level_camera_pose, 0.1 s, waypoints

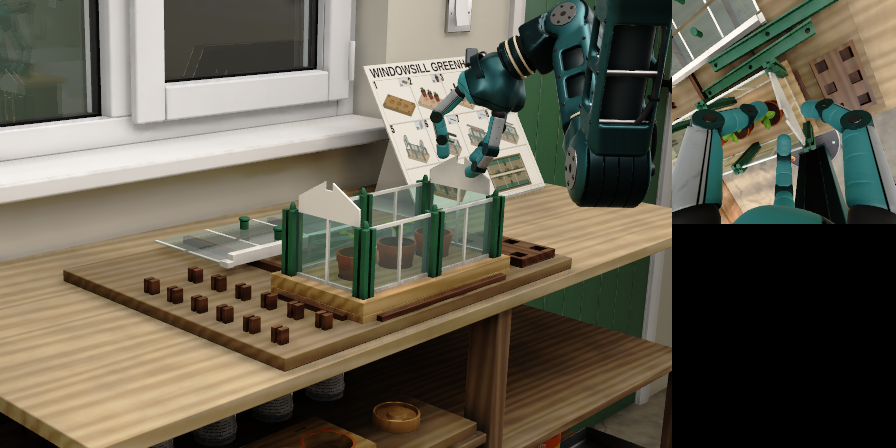R 196 296 1539, -27 93 23, 94 31 -16, 44, tips 0 -30 152, 26 15 152, -26 15 153. Base. Camera 1380, 1 25 97, 100 -3 0
R549574635473593523594531484044t500500500i500500500m500500500 B500500500

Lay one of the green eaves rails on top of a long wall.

R549571634473593523593531483045
